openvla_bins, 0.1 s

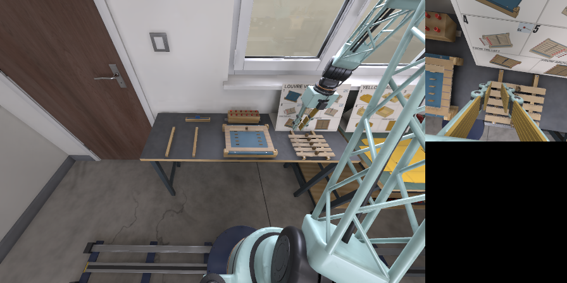R 523 -94 861, -2 63 77, 100 2 1, 30. Base. Head 0 50. Camera 707, 0 -64 -77

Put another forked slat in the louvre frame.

143 130 129 128 128 128 43 128 128 128 128 128
